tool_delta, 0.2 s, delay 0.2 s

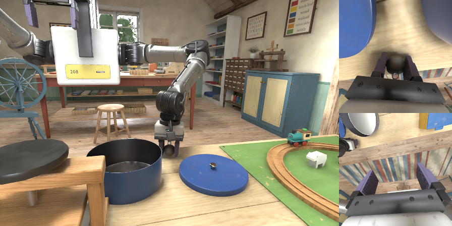R -324 -100 578, 0 100 0, -97 0 -23, 94. L 5 297 607, 0 100 0, -99 0 15, 40. Camera 320, 1 26 97, 100 -2 0

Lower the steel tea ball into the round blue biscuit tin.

R500500500 L518510412500500500490
